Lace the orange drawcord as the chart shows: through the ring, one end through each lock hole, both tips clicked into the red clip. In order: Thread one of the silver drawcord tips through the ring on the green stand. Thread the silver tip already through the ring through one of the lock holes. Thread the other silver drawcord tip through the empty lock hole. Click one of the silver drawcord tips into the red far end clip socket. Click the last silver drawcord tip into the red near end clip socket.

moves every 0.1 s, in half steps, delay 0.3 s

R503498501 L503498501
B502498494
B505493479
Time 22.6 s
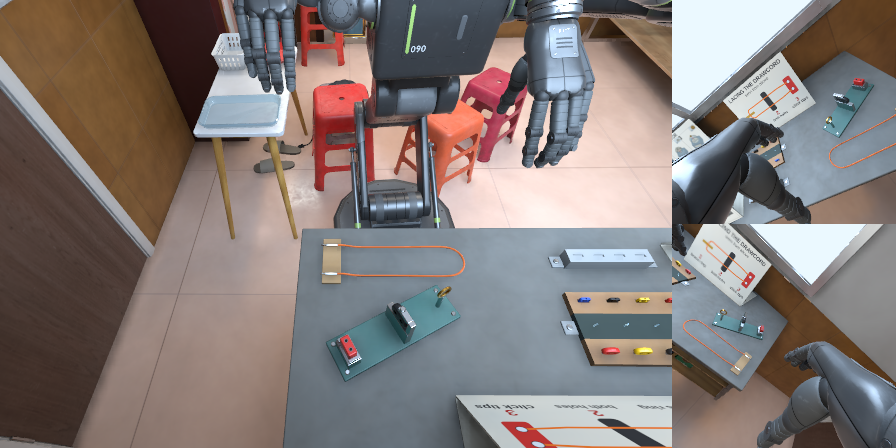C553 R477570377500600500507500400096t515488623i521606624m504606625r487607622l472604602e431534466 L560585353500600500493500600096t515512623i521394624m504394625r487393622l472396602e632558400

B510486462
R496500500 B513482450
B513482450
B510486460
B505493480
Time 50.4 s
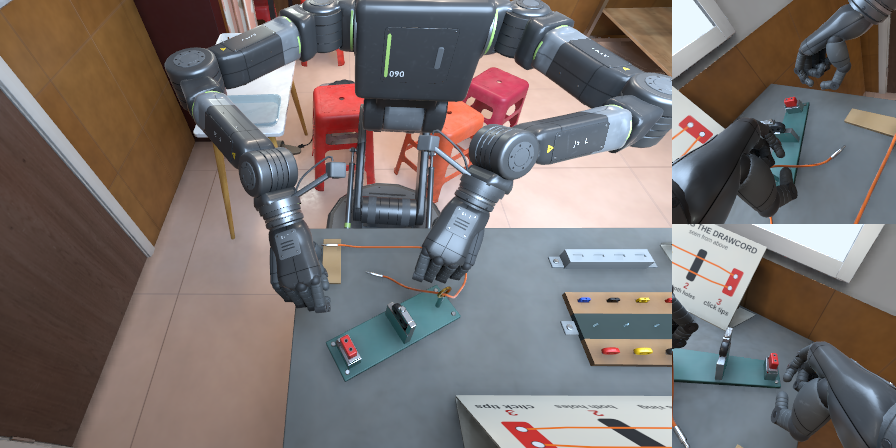C553 R488633309538590478511472405006t517532606i518562608m506543574r490540566l478539560e426596410 L528635325484599498543509590006t518468606i518438608m507457574r490460566l479461559e621594377

L466532513501488497500
L476530510500494500500
R504498503 L488520506500498500500
hold
hold
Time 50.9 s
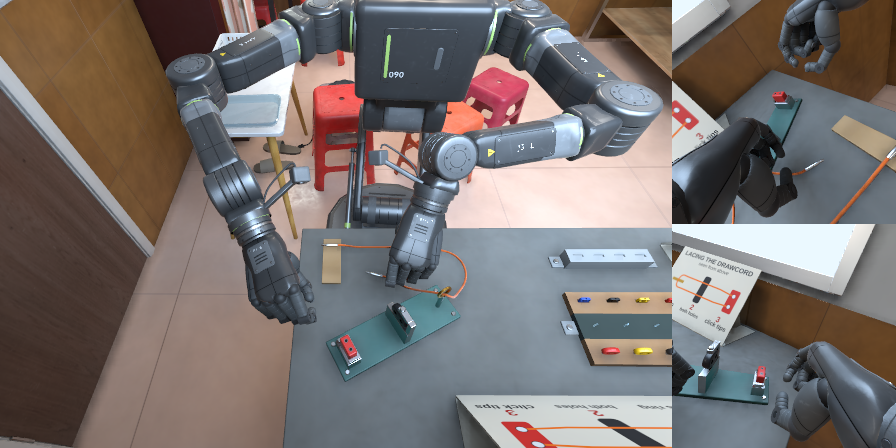C553 R485630305545586475515465408006t517532606i518562608m506543574r490540566l478539560e426598410 L519642328487599498530506595006t518468606i518438608m507457574r490460566l479461559e610595374

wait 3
R504498503
L505496502
R505498504
hold
R504496503
L501498502
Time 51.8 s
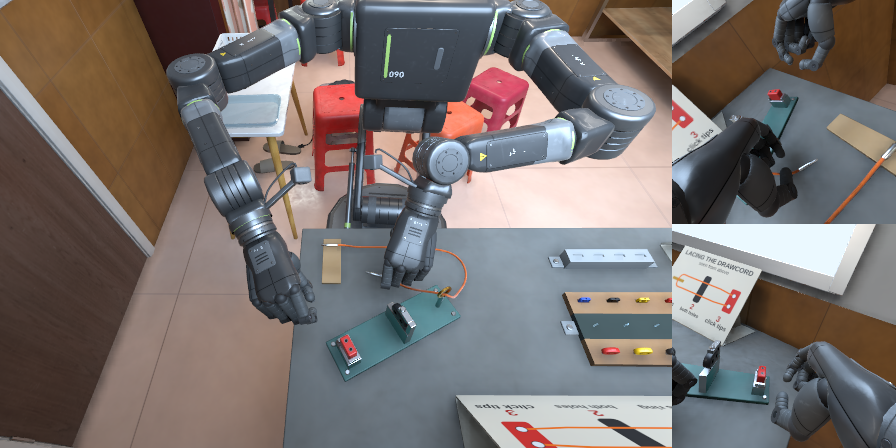C553 R485631305545586475515465407006t517532606i518562608m506543574r490540566l478539560e426598410 L518644328487599498529505595006t518468606i518438608m507457574r490460566l479461559e609596374

L501500502
L496512505
L490522507500498500500
L489528508500496500500
L490526507
L496524505
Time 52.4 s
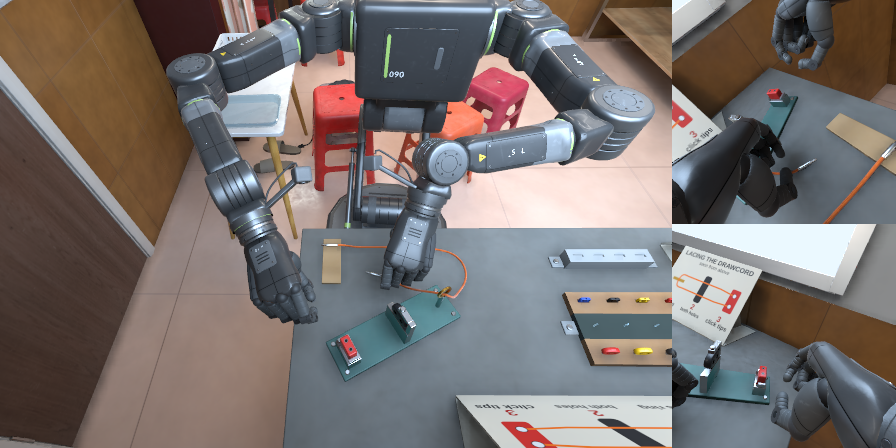C553 R485630305545586475515465407006t517532606i518562608m506543574r490540566l478539560e426598410 L517646329487599498529505595006t518468606i518438608m507457574r490460566l479461559e609597374

L499518503
hold
hold
hold
Lt500497500i500503500
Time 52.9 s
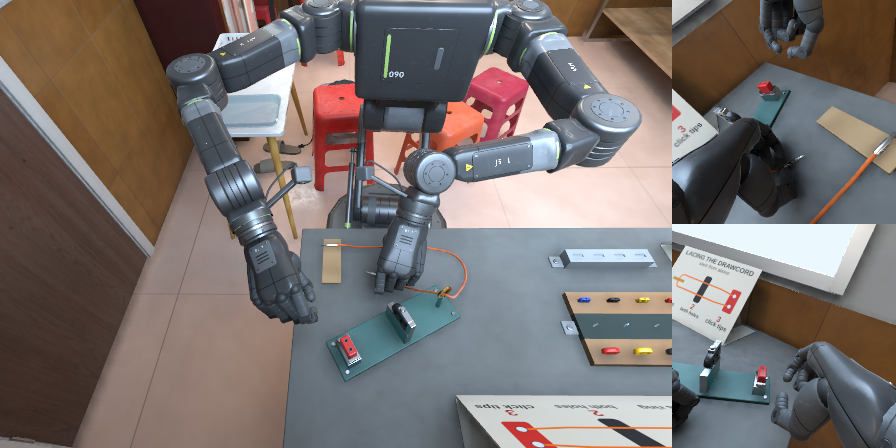C553 R485630305545586475515465407006t517532606i518562608m506543574r490540566l478539560e426598410 L515652329487599498528505596006t518468606i518438608m507457574r490460566l479461559e606600374

Lt500496500i500505500
Lt500496500
Lt500497500i501505500
Li501505500
Li501505500
Lt500498500i500505500
Lt500497500
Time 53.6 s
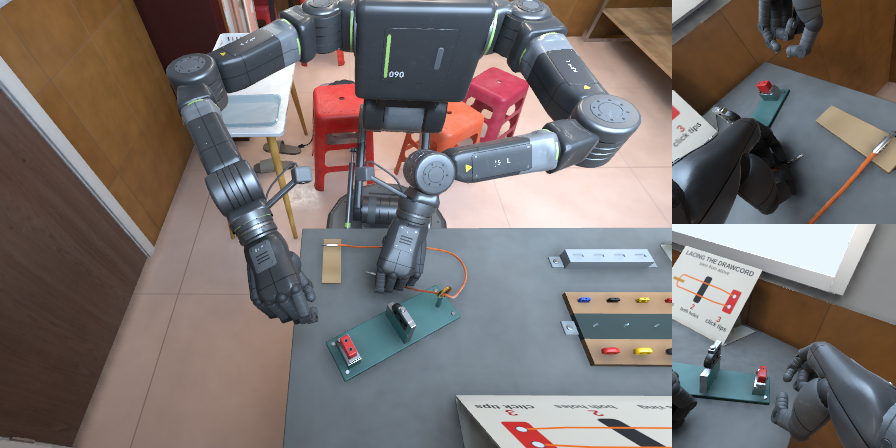C553 R485630305545586475515465407006t517532606i518562608m506543574r490540566l478539560e426598410 L515652329487599498528505596000t518464606i519443608m507457574r490460566l479461559e606601374

L503494501t500501500i500501500
L503476501t501499498i501503498m500500499r500500499
L504456500500496500500t501497497i501505496m500500497r500500497l500500497e499472498
L512446494503484501500t501495497l501500497
L521452489504472500500t500493497i501506496m500500497r500500497
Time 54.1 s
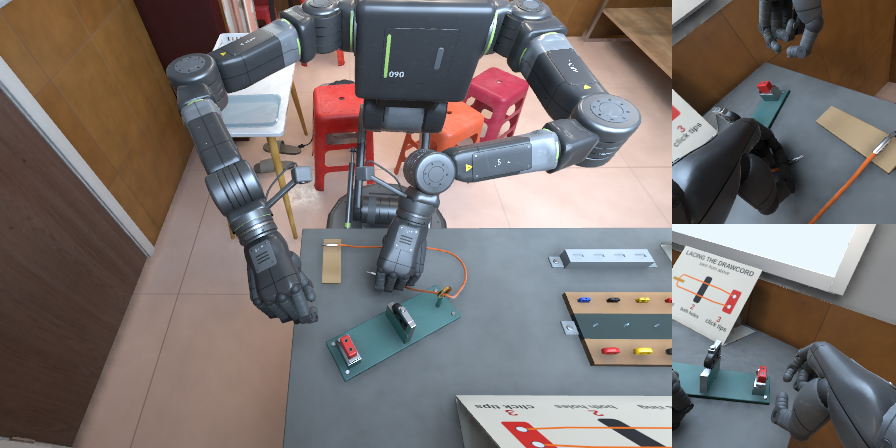C553 R485630305545586475515465407006t517532606i518562608m506543574r490540566l478539560e426598410 L515652329487599498528505596000t517463607i519447609m507457574r490460566l479461559e606601374

L528462485504464500500i501506497m500500497r500500497l501499498
L529468482504462500500m500500497l500500498
L529474482504460500500m500500497r500500497l500500498
R505498502499500503500 L527476479504460500500t500495498i501504498m500500497r500500497l500500498
R522500500494496505500 L525480475504462498500t500497498i501503498m500500497l500499498
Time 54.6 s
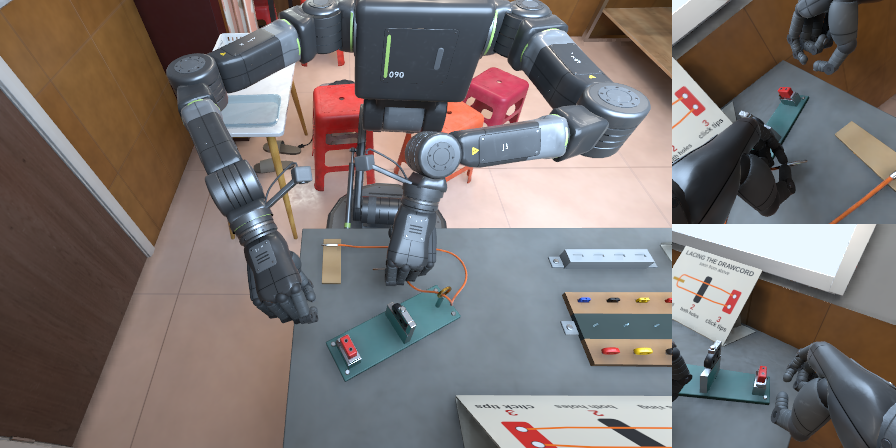C553 R485630305545586475515465407006t517532606i518562608m506543574r490540566l478539560e426598410 L519642327487599498512503599000t518464606i519448608m507457570r490460562l479460556e605594373

R541502497488492511500 L525486471502464499500m500499498r500499499
R552504495487488514500 L520494469500470500500m500499500r499498500e475490500
R552504495487488514500 L517496468500474500500t500497499l500500501
R549504495487488514500 L514498470500476500500
R550506496487490514500 L513498473500476500500
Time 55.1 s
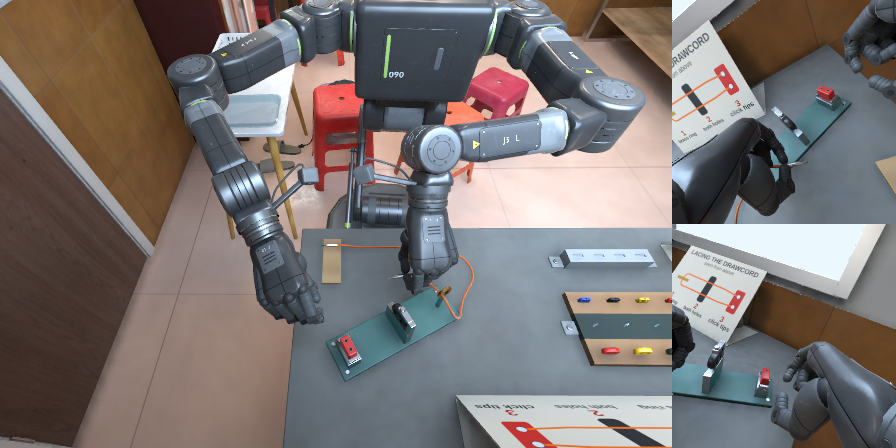C553 R489631304543586473518462409006t517532606i518562608m506543574r490540566l478539560e427598409 L525637321488599498480500598000t518463606i519448608m507456565r490460558l479460553e601592373

R552504495486490512500 L512498471499476498500
R552502495486490512500 L513498473499478498500
R552504495484488513500 L510498484
R546504496487490514500e524498481
R531502499
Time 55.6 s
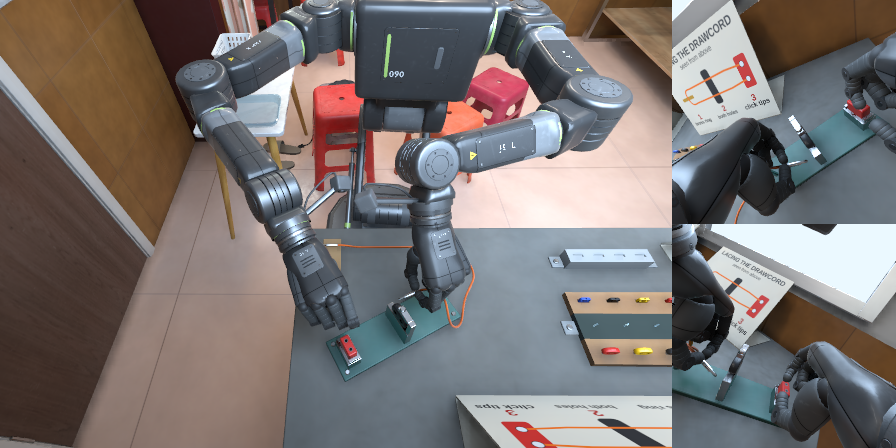C553 R500633302536587467532456416006t517532606i518562608m506543574r490540566l478539560e432598404 L528637313489599496459499591000t518463607i520448608m507455566r490458559l478459554e595591373

R513498500
hold
hold
hold
R505498504 L501496502497496504500
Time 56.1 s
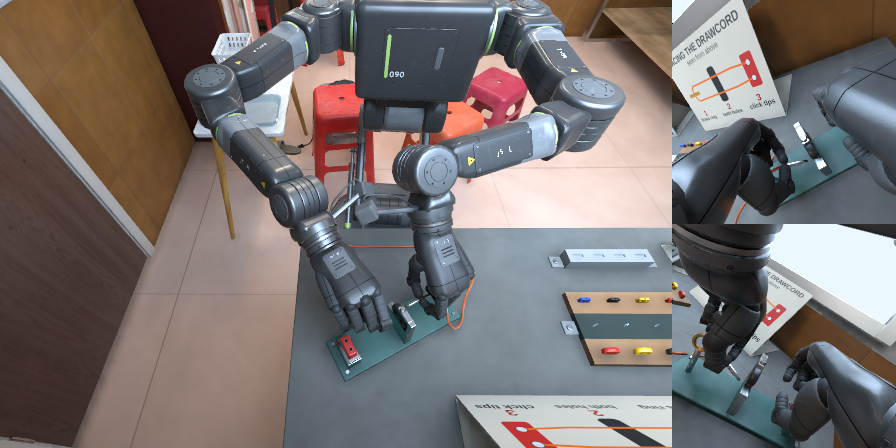C553 R509634301531587462540452422006t517532606i518562608m506543574r490540566l478539560e437599400 L529637311490599495454500589000t518463607i520448608m507455566r490458559l478459554e593591373

R507500505 L500492500497492506500
R512502505 L499488498496488509500
R513502504 L499488498496486509500
R514502506498498501500 L499490498495488507500
R513502507 L496492497497492506500
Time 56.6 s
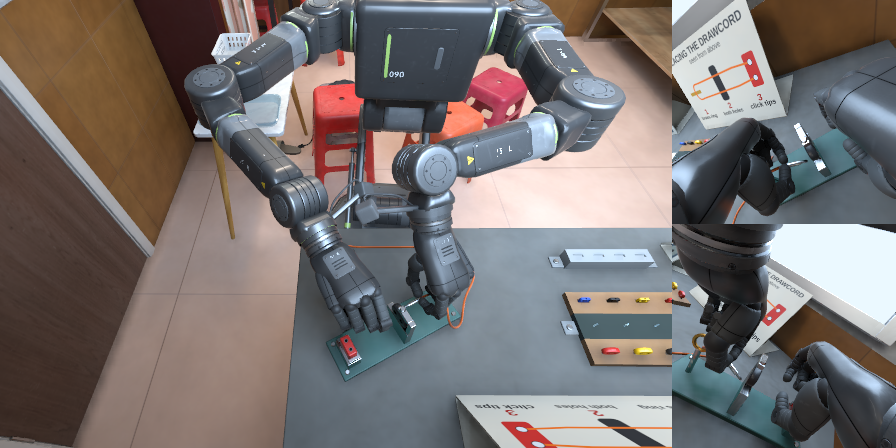C553 R509634301531587462540452422006t517532606i518562608m506543574r490540566l478539560e437599400 L529636311488599493452500588000t518463607i520448608m507455566r490458559l478459554e594591373

R513502507 L494494497
R512502505 L492498497
R513502504 L490500498
R514500506 L490502498
R513500507 L492502497
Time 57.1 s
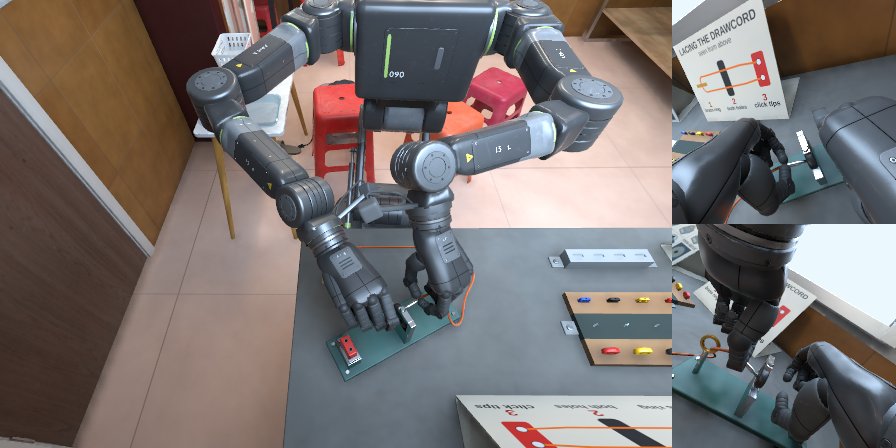C553 R512635302531587462541451423006t517532606i518562608m506543574r490540566l478539560e437600400 L527635309483598489445500583000t518463607i520448608m507455566r490458559l478459554e592591373

R513500507499500498500 L492502497
R513500507 L490500498
R514500509500500500500 L492498497
L492498497
L492498497
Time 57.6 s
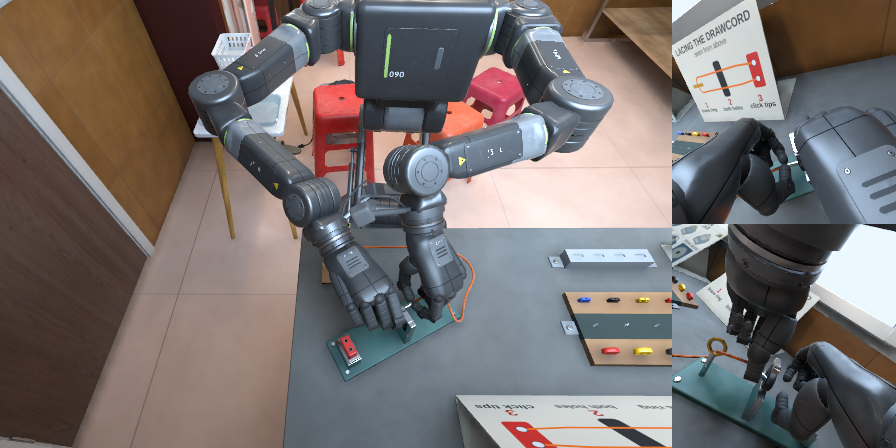C553 R515636303532587462541451423006t517532606i518562608m506543574r490540566l478539560e438602400 L524635308483598489445500583000t518463607i520448608m507455566r490458559l478459554e588592373

L493498499
Lt501496498
L500496500
Li500504498l501500499
Li500503499
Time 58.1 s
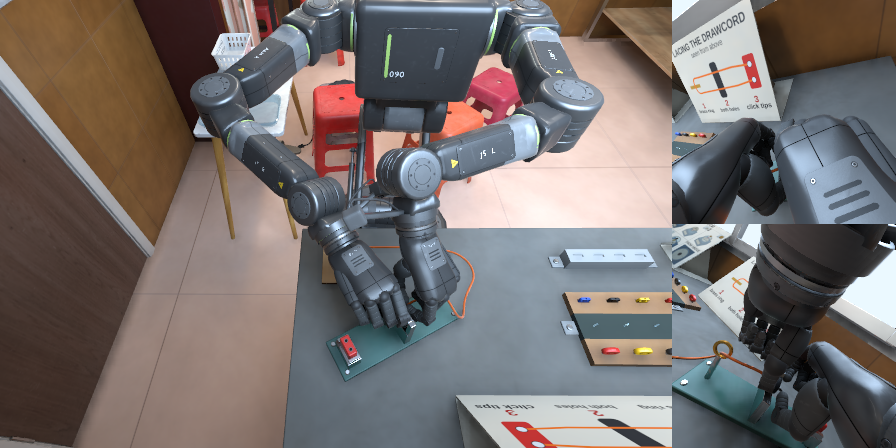C553 R516636304532587462541451423006t517532606i518562608m506543574r490540566l478539560e438603399 L522636307483598489445500583000t517464607i520448608m507455566r490458559l478459554e586592374

Rt500503500i500496500 Lt502495497i501504498m500500499
R502500504t500505500i500495500 Lt502496497i501503498r500500499
R502502504i500495500 Lt502495497i501504497
Ri501495500 Li500505497m500500499r500499498l500499499
Ri501495500 Lt501494497m500500498
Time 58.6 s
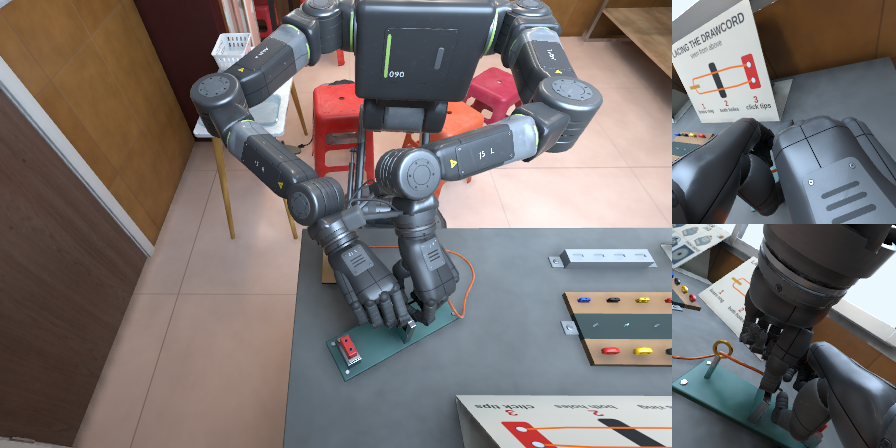C553 R516636304532587462541451423005t517532606i518561608m506543574r490540566l478539560e438602399 L522636307483598489445500583000t517463607i519448609m507456566r490458559l479459553e586592374

Rt500501500i501495500 Lt501493497i501507496r500499498l500499499
Rt500502500i500496499 Lt500495498i501504497
Rt500503500 Li501505497l500500499
Rt500504500 Lt501497499i501503498
Rt500500499 Lt500498500i500502499m500500501r500500501l501500501
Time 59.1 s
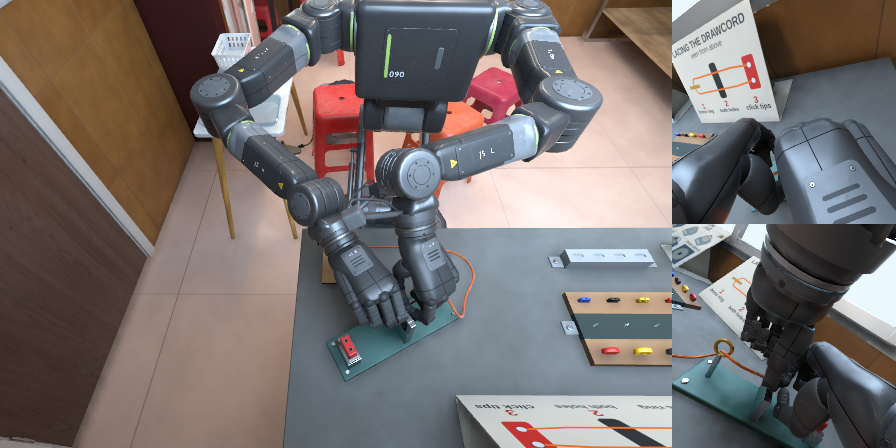C553 R516637304532587462541451423000t517537606i519554608m506543574r490540566l478539560e438603400 L522636307483598489445500583000t518461605i519450607m507455564r490457557l478458552e586592374

Rt501502498i501496498m500500499r500500499l501500499 Lm500500502r500501502l501501502
Rt501505496i501494496m500500497r500500497l501500497
Ri501494496 Lt501498499m500500502
Rt501507496i501493496m500500497r500500497 Lr500500501l500500501
Rm500500497r500500497l501500497
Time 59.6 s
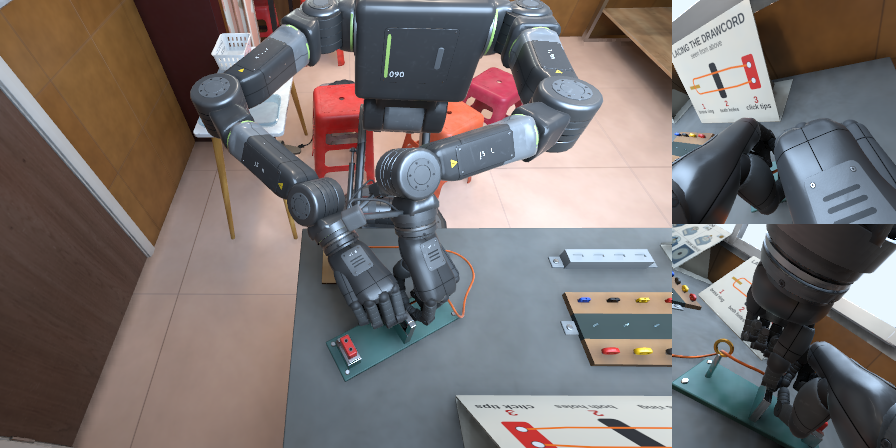C553 R516637304532587462541451423000t517538607i519552608m506543574r490540566l479539560e438603400 L522635307483598489445500583000t517461606i519450608m507456564r490457557l478459552e586592374

Rm500500497 Lm499500501
Rm500500497r500500497
Rm500500497r500500497l500500498
Lt500499500i500501499m500500501r500501501l501501501
Rm500500497r499501498l500501498 Lt500502500i499495500m500501503r500500502l500500502
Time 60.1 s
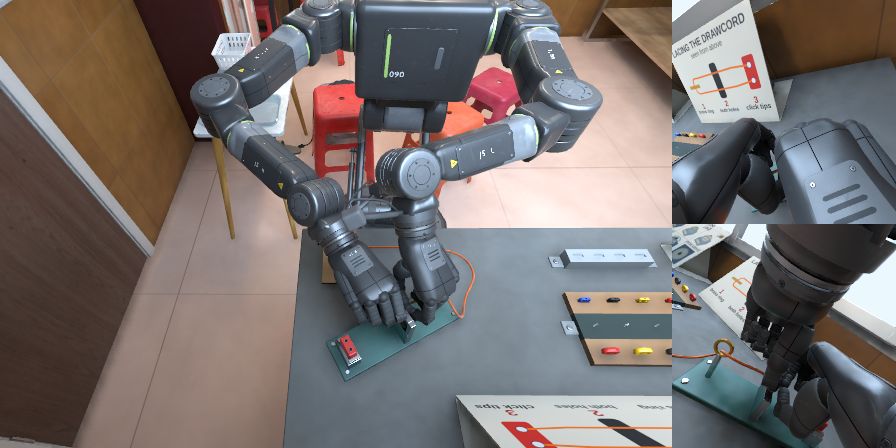C553 R516637304532587462541451423000t517538606i519552608m507544569r491540561l479539555e438603400 L522635307483598489445500583000t517461606i519450608m507456566r490458559l478459554e586592374

Lt500507502i499490500m500501505r500503504l501502503
Lt500507501i498489500m500499504r500503504l501502503
Rm500501498r500501499l500501499 Lt500507501i499492500m500499504r500502504l501502503
Lt501504500m500500502l500500502
Lt501503500i500499500m500500502
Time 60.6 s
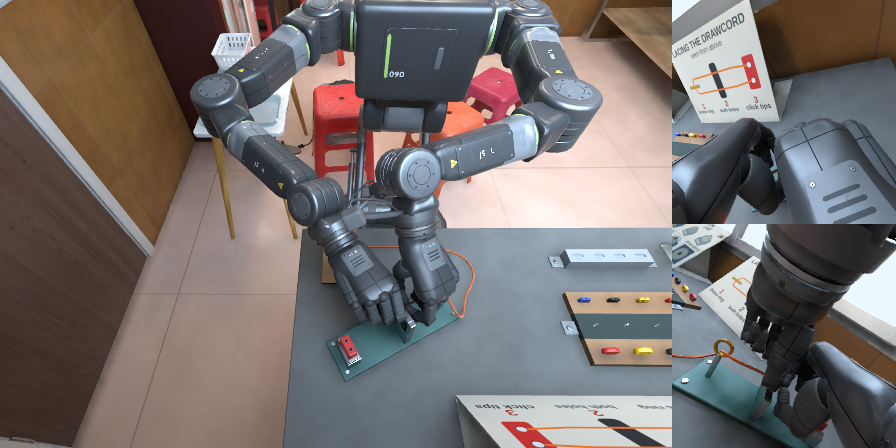C553 R516637304532587462541451423000t517538606i519552608m507544564r490540558l479540553e438603400 L522635307483598489445500583000t517464607i519443608m506457570r490460562l479461556e586592374

Rr500501499l500501499 Lr500499501l500499501
R495498498 L505488504t501501500m500500501r500499501
R479496491 L511474508l500500501
R467494488503504501500r499502499 L519462510500504500500t501499500e521476498
R461492491506512503500 L525460514499508498500t500499500
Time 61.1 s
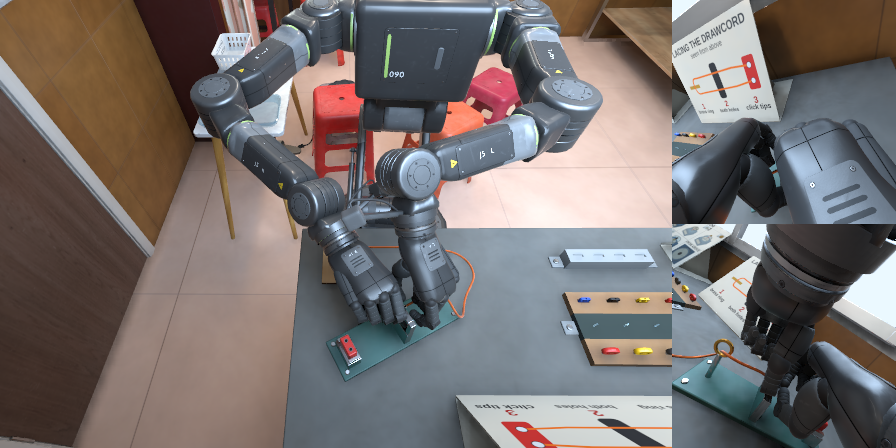C553 R516637304532587462541451423000t517538606i519552608m507545563r490542556l478541551e438603400 L522635307483598489445500583008t517470606i518438608m506456573r490460565l479461559e586592374

R466494504511522508500 L532466517501518497500t500498500
R472492515516530510500 L539476523502528495500
R476492524519534510500 L545480526502536495500
R477492525519536510500e503480496 L546484528502540495500
R477494525517538511500 L544486531503538496500
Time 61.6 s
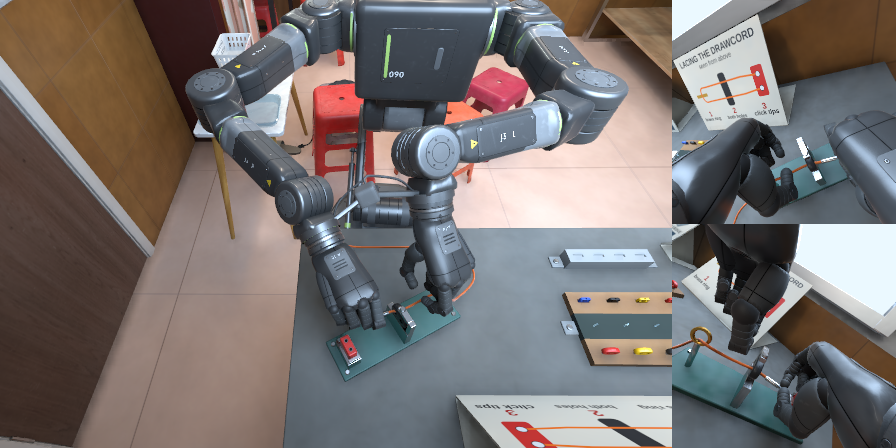C553 R507636302525590464534457417000t517538606i519552608m507545563r490543556l478542551e437601401 L527628310483598491452500588007t518469607i518438608m506456574r490460566l478461560e593587373

R478496523519538510500 L540490538503534496500
R481502524520538508500 L535494545503528496500
R482508525519536506500 L528498549501522497500
R482514525517538502500 L521502552502516499500e547498512
R483518524518538500500 L519502553500512500500
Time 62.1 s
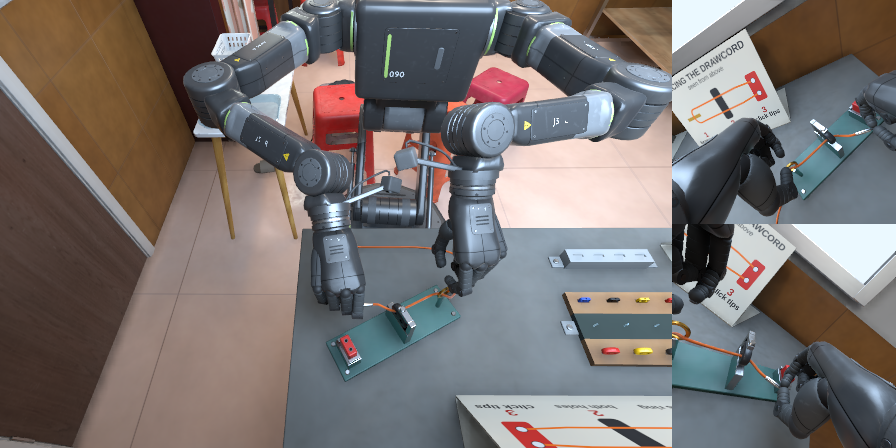C553 R500636308508596474509473404000t517538606i519552608m507545563r490543556l478542551e437597400 L537625318486599497481501598006t518468607i518438608m506456574r490460566l478461560e611587374

R483520524518538500500e521494484 L517502554500512500500
R483520524518538500500e520494487 L517502554500512500500
R483520524516538501500e520498487 L518504556502512499500
R483522524517540498500e520504487 L518504556502512499500
R485526524515534499500 L513504543
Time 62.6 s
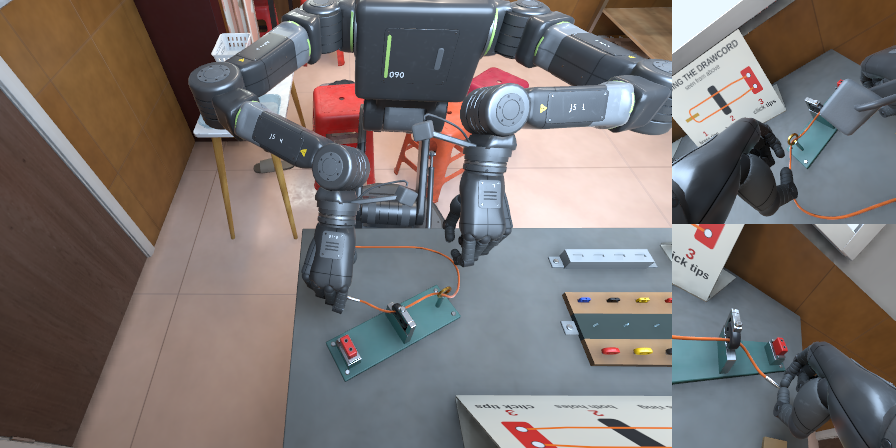C553 R496641314501599487478488403000t517538606i519552608m507545563r490543556l478542551e440596398 L542626331486599498494501600006t518468607i518438608m506456574r490460566l478461560e623587377

R489530517512528501500
R492532511507516501500 L501498506
R497530506
R497522504
hold
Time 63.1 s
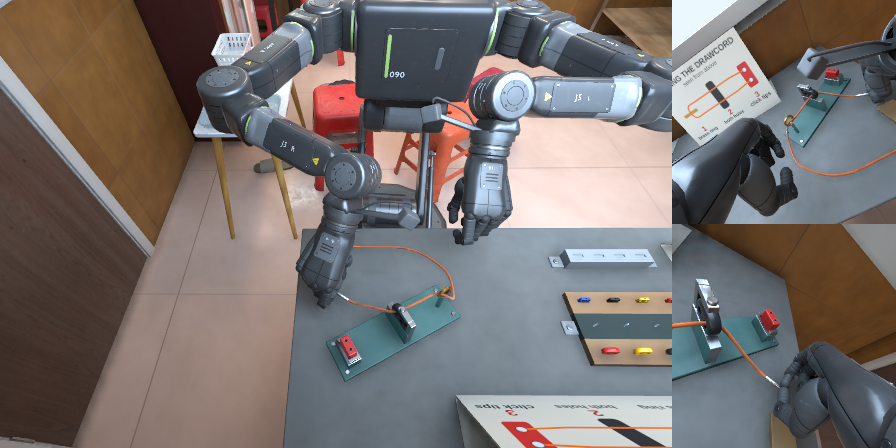C553 R492647320500600499451499413000t517538606i519552608m507545563r490543556l478542551e444597395 L546627340486599500500500600006t518468607i518438608m506456574r490460566l478461560e630588380

R501500502500500500500
hold
hold
hold
hold
L499498503
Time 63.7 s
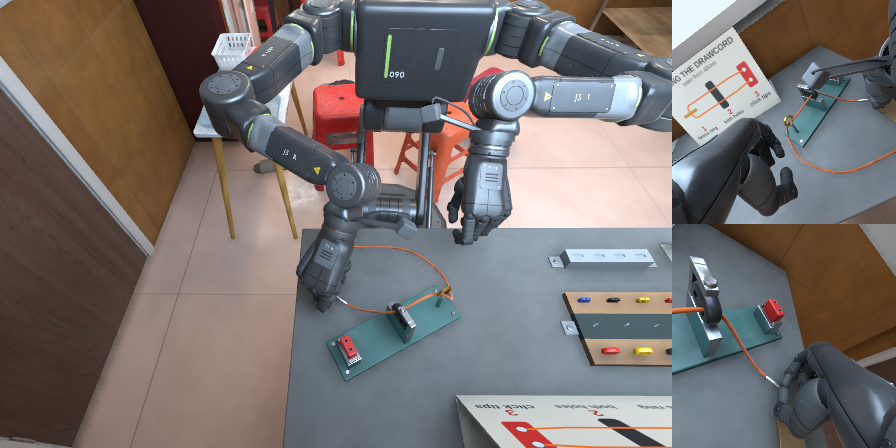C553 R492651320500600500450500413000t517538606i519552608m507545563r490543556l478542551e445599395 L545627340486599500500500600006t518468607i518438608m506456574r490460566l478461560e630588380

R498498501 L498500501
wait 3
Rt500504498i501495497
Rt500501499i500499499
Rt500499500i500501500
Rt500498500i500502500
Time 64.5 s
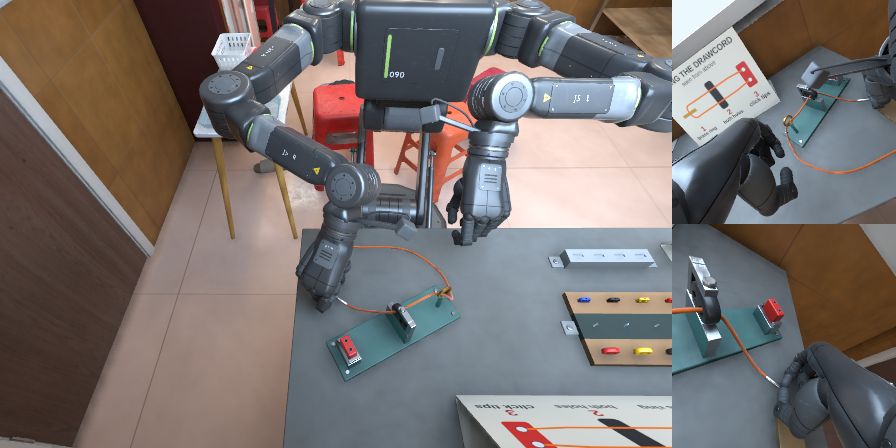C553 R491651320500600500450500413000t517538606i519552608m507545563r490543556l478542551e444599395 L545627340486599500500500600006t518468607i518438608m506456574r490460566l478461560e630588380

Rt500497500i500503500
Rt500494500i499508500m500499504r500499502l500499501
Rt500494501i499509500m500499506r500498506l500499503
Rt500497500i499507500m500500507r500498504l500499503
Rm499500506r501497504l501498506
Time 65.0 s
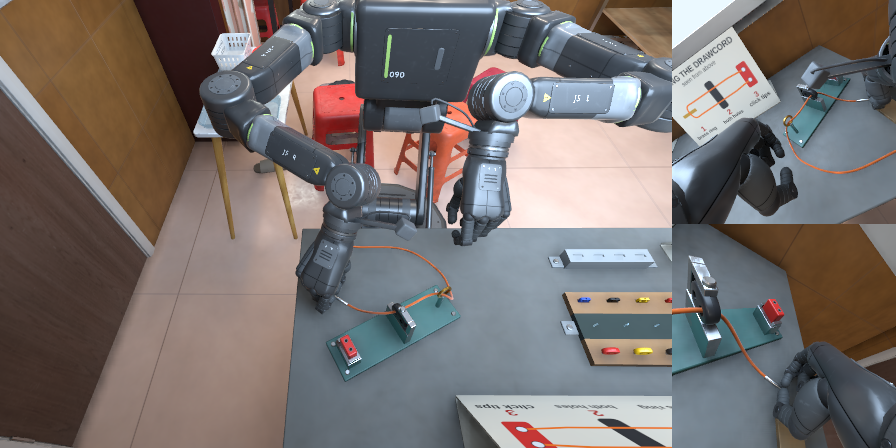C553 R491651320500600500450500413000t517536606i519554608m507545563r490543556l478542551e444599395 L545627340486599500500500600006t518468607i518438608m506456574r490460566l478461560e630588380

Rm499500505r501498504l501499503
R499494503m500500504l500500503
R496474505m500500502r500500502l500500502
R490454503497498499500m500500501r500500502 L491498505
R487448496493488495500m500500501r499501502l501499502 L455506512497500499500
